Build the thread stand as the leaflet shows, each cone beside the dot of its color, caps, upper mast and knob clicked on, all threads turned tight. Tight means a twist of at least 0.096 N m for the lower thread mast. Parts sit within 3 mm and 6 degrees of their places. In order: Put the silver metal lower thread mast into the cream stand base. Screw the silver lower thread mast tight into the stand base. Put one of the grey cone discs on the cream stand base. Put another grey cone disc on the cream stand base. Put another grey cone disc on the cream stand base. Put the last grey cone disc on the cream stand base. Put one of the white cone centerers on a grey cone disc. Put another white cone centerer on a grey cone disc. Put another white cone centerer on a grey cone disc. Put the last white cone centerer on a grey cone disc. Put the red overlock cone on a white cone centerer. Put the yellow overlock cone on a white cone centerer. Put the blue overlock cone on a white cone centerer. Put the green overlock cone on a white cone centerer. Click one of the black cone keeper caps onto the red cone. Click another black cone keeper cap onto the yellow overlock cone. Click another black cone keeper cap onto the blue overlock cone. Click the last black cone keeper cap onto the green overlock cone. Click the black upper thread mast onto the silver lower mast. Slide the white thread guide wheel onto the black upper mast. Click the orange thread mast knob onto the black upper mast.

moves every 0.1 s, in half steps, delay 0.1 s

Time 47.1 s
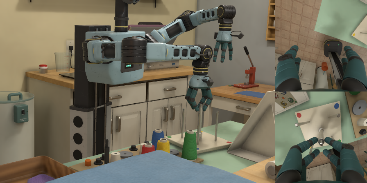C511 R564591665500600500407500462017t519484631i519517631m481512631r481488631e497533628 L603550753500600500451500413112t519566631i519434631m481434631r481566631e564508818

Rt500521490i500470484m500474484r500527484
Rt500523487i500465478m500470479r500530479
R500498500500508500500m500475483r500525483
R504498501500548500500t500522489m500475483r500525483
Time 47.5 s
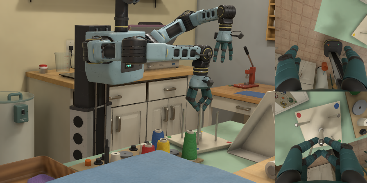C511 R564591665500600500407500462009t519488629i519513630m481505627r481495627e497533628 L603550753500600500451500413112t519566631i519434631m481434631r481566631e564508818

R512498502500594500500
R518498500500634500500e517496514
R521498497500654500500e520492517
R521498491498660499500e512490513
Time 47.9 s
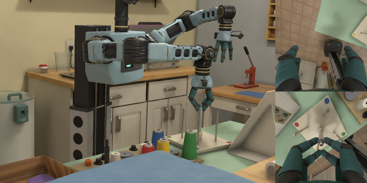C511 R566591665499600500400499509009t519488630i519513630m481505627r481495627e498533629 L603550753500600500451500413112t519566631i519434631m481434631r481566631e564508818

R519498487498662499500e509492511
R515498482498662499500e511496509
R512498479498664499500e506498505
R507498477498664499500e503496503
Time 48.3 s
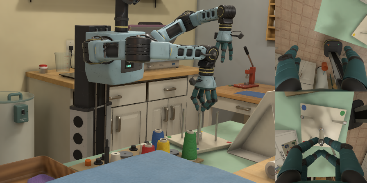C511 R569591663499600500443500582009t519488630i519513630m481505627r481495627e500532631 L603550753500600500451500413112t519566631i519434631m481434631r481566631e564508818

R501498474498664499500e498496499
R495498475500664497500e494492495
R489498475501664498500e489494491
R485498477501662498500e488492490
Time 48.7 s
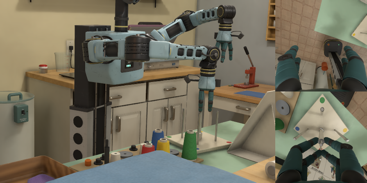C511 R570591660500600500527500596009t519488630i519513630m481505627r481495627e499531630 L603550753500600500451500413112t519566631i519434631m481434631r481566631e564508818

R481498482500662500500e483492489
R479498485500662500500e483490489
R475498489500664500500e483490489
R473498495500664500500e485490490
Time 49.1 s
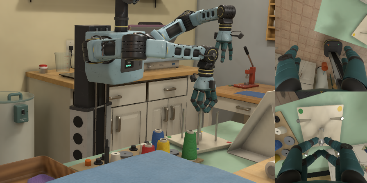C511 R567591657500600500591500542009t519488630i519513630m481505627r481495627e497529628 L603550753500600500451500413112t519566631i519434631m481434631r481566631e564508818

R473498501500664500500e482488490
R474498506500664500500e484488491
R475498511500664500500e487488494
R479498516500664500500e494490498
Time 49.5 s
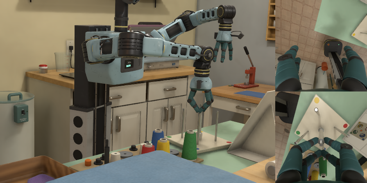C511 R564591657500600500594500467009t519488630i519513630m481505627r481495627e494528626 L603550753500600500451500413112t519566631i519434631m481434631r481566631e564508818

R483498520500664500500e500488503
R486498522500664500500e503486505
R492498525501664498500e506484508
R498498524501664498500e511484512
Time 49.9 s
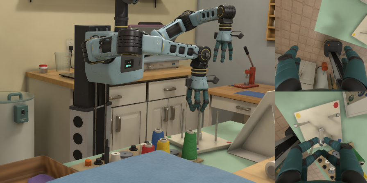C511 R561591660500600500525500403009t519488630i519513630m481505627r481495627e493526626 L603550753500600500451500413112t519566631i519434631m481434631r481566631e564508818

R502498523500656500500e514484514
R504498517500614500500
R502498510500568500500
hold
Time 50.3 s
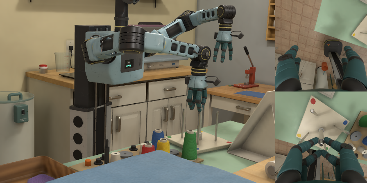C511 R561591663500600500451500413009t519488630i519513630m481505627r481495627e494523628 L603550753500600500451500413112t519566631i519434631m481434631r481566631e564508818

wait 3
Rt500517492i500473485m500480488r500520488
Rt500506498i500490496m500493497r500507497
Rt500499500i500501500m500501500r500499500
Rt500497500i500503500m500503500r500497500
Rt500496500i500504500m500504500r500496500
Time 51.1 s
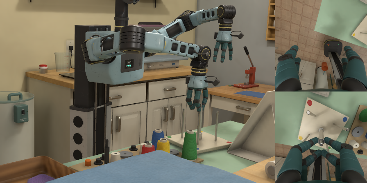C511 R562591664500600500444500417012t518487630i519514631m481507628r481494628e495523628 L603550753500600500451500413112t519566631i519434631m481434631r481566631e564508818

hold
Rm500505501r500494501
Rt500498500i500502500m500507502r500492502
R496500499500492500500m500507502r500492502
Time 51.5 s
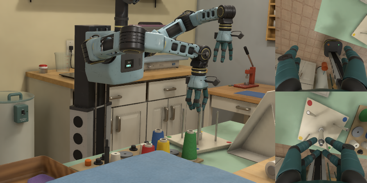C511 R562591663500600500444500417019t518483630i519518631m481511628r481490628e494523628 L603550753500600500451500413112t519566631i519434631m481434631r481566631e564508818

R492500494500454500500t500498501m500506502r500494502
R492500485500408500500i500501500m500505501r500496501
R491500479500372500500m500503501r500497501
R495498478500354500500e491514489
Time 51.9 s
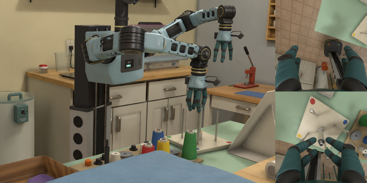C511 R561591663500600500461500408023t518481631i519519631m481518630r481482631e494524628 L603550753500600500451500413112t519566631i519434631m481434631r481566631e564508818

R499498476500350500500e495512493
R504498477500348500500e500510497
R508500478500346500500e501512498
R513500482500346500500e504512501
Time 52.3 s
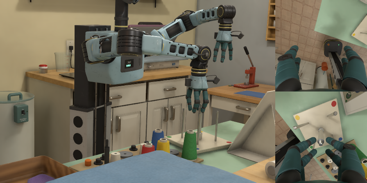C511 R561591659500600500537500407023t518480631i519520631m481520631r481480631e492526626 L603550753500600500451500413112t519566631i519434631m481434631r481566631e564508818

R516500484500346500500e512514505
R519498490500344500500e515514507
R521498494500344500500e518514510
R521498500500344500500e521514512
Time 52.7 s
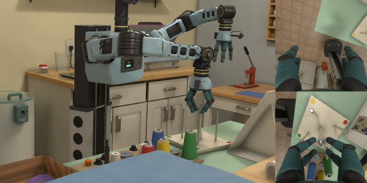C511 R564591657500600500593500464023t518480631i519520631m481520631r481480631e493528626 L603550753500600500451500413112t519566631i519434631m481434631r481566631e564508818

R520500504500346500500e524512515
R521500510500346500500e520512514
R518500513500346500500e521510515
R514498517500346500500e521510515
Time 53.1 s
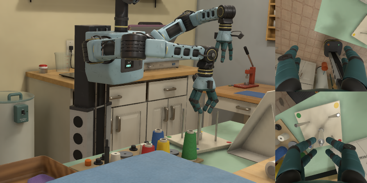C511 R567591657500600500589500545023t518480631i519520631m481520631r481480631e496529628 L603550753500600500451500413112t519566631i519434631m481434631r481566631e564508818

R510498519500346500500e520510514
R505498522500346500500e518510513
R501500524500346500500e511506509
R496500523500352500500
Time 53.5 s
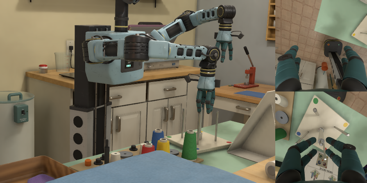C511 R570591660499600500527500596023t518480631i519520631m481520631r481480631e499531630 L603550753500600500451500413112t519566631i519434631m481434631r481566631e564508818

R496500517500392500500
R495498509500436500500
hold
hold
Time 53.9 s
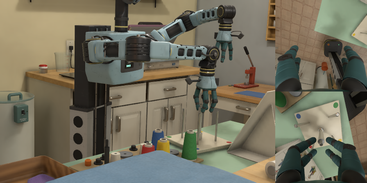C511 R570591663499600500463500593023t518480631i519520631m481520631r481480631e500532631 L603550753500600500451500413112t519566631i519434631m481434631r481566631e564508818

R497500500
hold
Rt500505500i500495500m500496500r500505500
Ri500490500
Rt500505500i500496500m500496500r500505500
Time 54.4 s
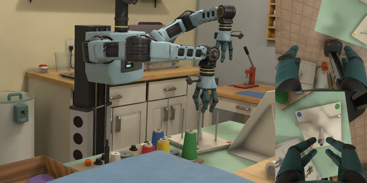C511 R570591663499600500460500592021t518481631i519519631m481519631r481481631e500532631 L603550753500600500451500413112t519566631i519434631m481434631r481566631e564508818

Rt500505500i500496500m500496500r500505500
Rt500501500i500501500m500496500r500505500
Rm500496500
Rt500506498i500493498m500495498r500506498
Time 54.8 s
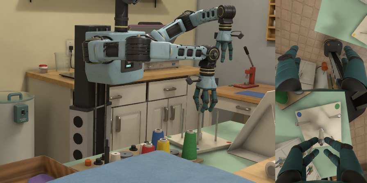C511 R570591663499600500460500592013t518486632i519515631m481515631r481487631e500532631 L603550753500600500451500413112t519566631i519434631m481434631r481566631e564508818

Rt500515494i500479491m500483492r500518491
Rt500522489i500468482m500473484r500527483
hold
R497498500500508500500t500519491i500471484m500480488r500520488
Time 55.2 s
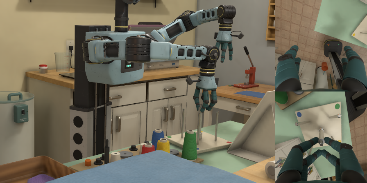C511 R570591663499600500460500592010t518488631i519514631m481506628r481496628e500532631 L603550753500600500451500413112t519566631i519434631m481434631r481566631e564508818

R498498493500550500500i500472485m500481489r500518489
R500498484500598500500t500518491e500498500
R498498477500636500500t500518492i500473486m500482490r500517490e497496497
R494498476498656499500t500517492e490490494
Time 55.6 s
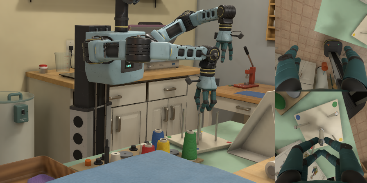C511 R570591662499600500478500598010t518488631i519514631m481506628r481496628e500532631 L603550753500600500451500413112t519566631i519434631m481434631r481566631e564508818

R488498477498662499500i500474486m500483490e485490490
R484498479498666499500e483490489
R480498480500666500500e482492487
R476498485501666498500e480490486
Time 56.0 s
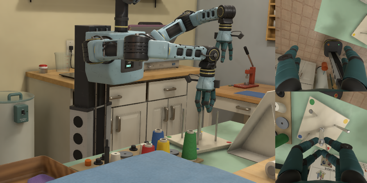C511 R569591658500600500559500581010t518488631i519514631m481506628r481496628e498530629 L603550753500600500451500413112t519566631i519434631m481434631r481566631e564508818

R474498491501666498500e480492486
R474498497500660500500e485492490
R477498499500630500500e488492493
R483498501500596500500
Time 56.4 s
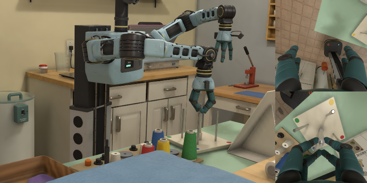C511 R565591656500600500600500506010t518488631i519514631m481506628r481496628e495529627 L603550753500600500451500413112t519566631i519434631m481434631r481566631e564508818

R489498501500566500500
R490498502500552500500
R490498502500548500500
R493498502500544500500
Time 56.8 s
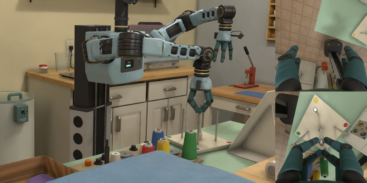C511 R564591657500600500593500464010t518488631i519514631m481506628r481496628e493528626 L603550753500600500451500413112t519566631i519434631m481434631r481566631e564508818

R493498502500536500500
R494498500500528500500
R494498500500522500500
R497498500500518500500
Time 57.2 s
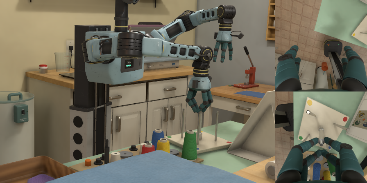C511 R563591657500600500582500443010t518488631i519514631m481506628r481496628e493528626 L603550753500600500451500413112t519566631i519434631m481434631r481566631e564508818

R497498500500516500500
R497498500501516498500
R497500500500498500500
R498500499
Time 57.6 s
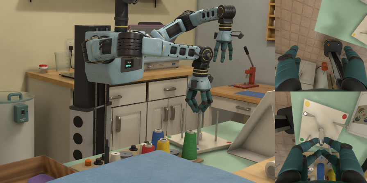C511 R562591657500600500577500436010t517488631i519513631m481506628r481496628e493528626 L603550753500600500451500413112t519566631i519434631m481434631r481566631e564508818

hold
hold
hold
R497498500500512500500i499474486
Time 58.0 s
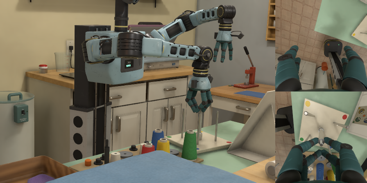C511 R562591657500600500578500438010t518488631i519514631m481506628r481496628e493528626 L603550753500600500451500413112t519566631i519434631m481434631r481566631e564508818

R496498502500522500500i499474486
R496498502500522500500i498474486
Ri498474486
Ri498474486
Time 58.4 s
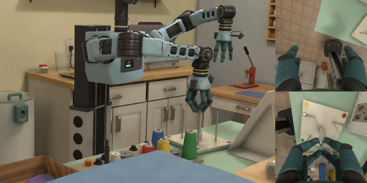C511 R562591658499600500574500433010t517488631i519513631m481506628r481496628e493528626 L603550753500600500451500413112t519566631i519434631m481434631r481566631e564508818

Ri498474486
Rt502517493i498474487m500483491
Ri498474487
Ri498474486r500516491
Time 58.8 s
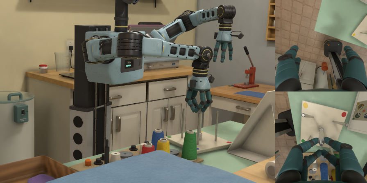C511 R562591658499600500572500430010t517488631i519513631m481506628r481496628e493528626 L603550753500600500451500413112t519566631i519434631m481434631r481566631e564508818

Ri498475487m500484491
R497500500500502500500t501516493i498476488m500485492r500515492
R496500502500512500500i498476488r500514492
R495500503500522500500t501515493i498477488
R496500502500522500500i498477488m500486492
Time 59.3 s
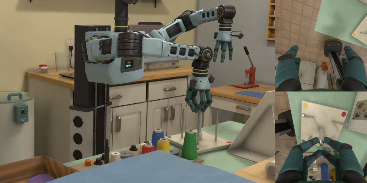C511 R562591658499600500570501429010t518488631i519513631m481506628r481496628e493528626 L603550753500600500451500413112t519566631i519434631m481434631r481566631e564508818

Ri498477489m500486493
Ri498477488
Ri497476488m500485492
Ri497476488
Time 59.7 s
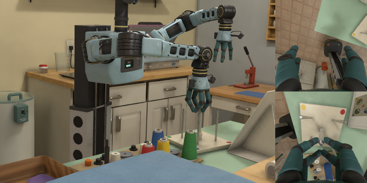C511 R562591658499600500564501423010t518488631i519513631m481506628r481496628e493528626 L603550753500600500451500413112t519566631i519434631m481434631r481566631e564508818

Ri497476488
Ri497476488
Ri497476488
Rt501512495i498482491m500489494r500511494
Rt500504499i499494498m500496499r500504499
Rt500499500i500501500m500501500r500499500
Rt500497500i500503500m500503500r500497500
R497500500t500495500i500505500m500505500r500495500
Rt500483499i500517499m500518501r500481501
Rt501479499i500519500m500524502r500474502
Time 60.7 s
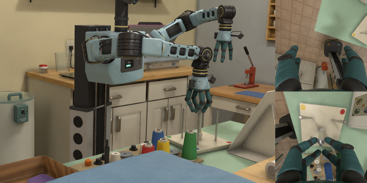C511 R562591658499600500564501423019t518482631i519518631m481511629r481491629e493528626 L603550753500600500451500413112t519566631i519434631m481434631r481566631e564508818

Rt501485500m500520502
Ri500507500m500512501r500487501
Rt500499500m500506500r500493500
R497494500i500501500
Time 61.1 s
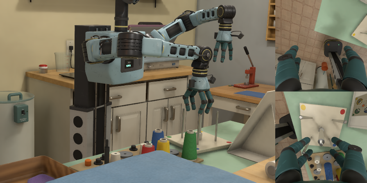C511 R562591658499600500564501423053t519465631i519534631m481532631r481468631e493528626 L603550753500600500451500413112t519566631i519434631m481434631r481566631e564508818

R494472498501498498500m500502500r500498500
R488452493501488498500
R461456475500458500500e460482479
R431476455500422500500e432494463
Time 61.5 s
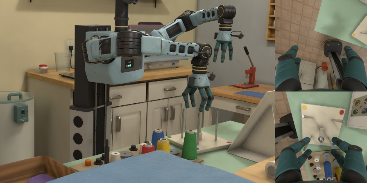C511 R561588658500600500565501424054t519465631i519535631m481535631r481465631e492527625 L603550753500600500451500413112t519566631i519434631m481434631r481566631e564508818

R407506440500394500500e407508453
R393526431500380500500e392522451
R390540428502374501500e386528456
R388544429500372503500
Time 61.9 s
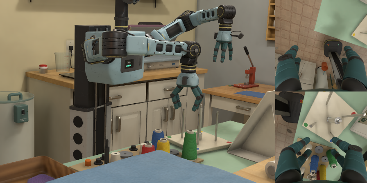C511 R550587650501600500592499462054t519465631i519535631m481535631r481465631e479527619 L603550753500600500451500413112t519566631i519434631m481434631r481566631e564508818

R389548430500372503500
R389548430500372503500
R389548430499372502500
R388548429499372502500
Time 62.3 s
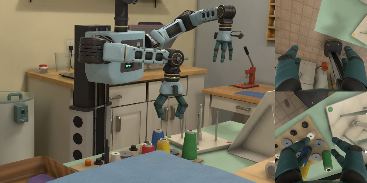C511 R531595637501600501593499537054t519465631i519535631m481535631r481465631e460532614 L603550753500600500451500413112t519566631i519434631m481434631r481566631e564508818

R388546429499372502500
R388546429500372503500
R389546430500372503500
R389548430499374502500
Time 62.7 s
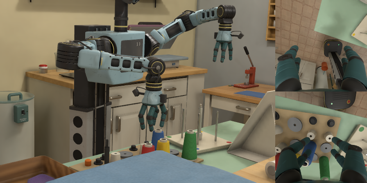C511 R517601628501600501556499583054t519465631i519535631m481535631r481465631e441537615 L602550753500600500451500413112t519566631i519434631m481434631r481566631e564508818

R391546431499376502500
R395546435499382502500
R413544448499402502500e433512535
R436544461499428502500e454510527
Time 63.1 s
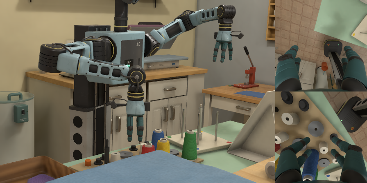C511 R498609616500600501485499599054t519465631i519535631m481535631r481465631e424541621 L602550753500600500451500413112t519566631i519434631m481434631r481566631e564508818

R461532478499458502500e477510515
hold
R493506496
hold
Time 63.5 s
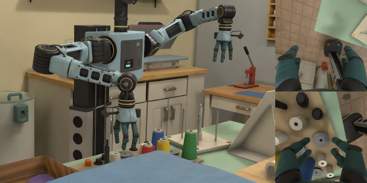C511 R492614612500600501462499592054t519465631i519535631m481535631r481465631e419542624 L603550753500600500451500413112t519566631i519434631m481434631r481566631e564508818

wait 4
R500498503
hold
hold
hold
R499518504498500499500
